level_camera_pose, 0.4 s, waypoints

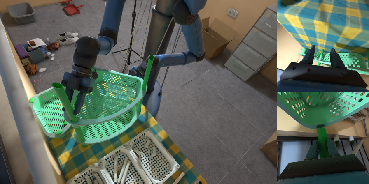R -169 536 289, -20 65 -73, 96 -1 -27, 31. L 28 839 653, -62 74 -25, 50 13 -86, 50. Base. Camera 922, 10 81 58, 99 -13 0
R458634322480565427596499473031 L507710413438574475550513414050 B500500500

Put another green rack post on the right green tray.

R458636322487564424599501484029
